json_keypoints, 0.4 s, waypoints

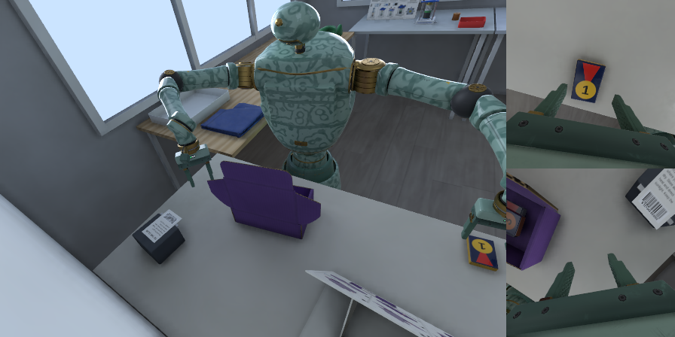R 570 -250 912, 16 14 -98, 64 -77 0, 60. L 530 588 845, 0 0 -100, -8 -100 0, 80. Base. Camera 1076 256 1508, -66 -38 -65, -37 91 -15
{"right": {"points": [550.3, -266.6, 1028.9, 544.3, -219.6, 911.6, 595.2, -280.9, 911.5]}, "left": {"points": [529.9, 587.6, 964.9, 525.5, 537.8, 844.9, 533.6, 637.5, 844.9]}, "base": [0.0, 0.0, 0.000]}

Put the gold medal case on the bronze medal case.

{"right": {"points": [550.5, -266.6, 1028.8, 544.5, -219.6, 911.5, 595.4, -280.9, 911.4]}, "left": {"points": [533.5, 594.2, 914.1, 529.3, 544.6, 794.0, 537.4, 644.3, 794.2]}, "base": [0.1, 0.0, 0.000]}
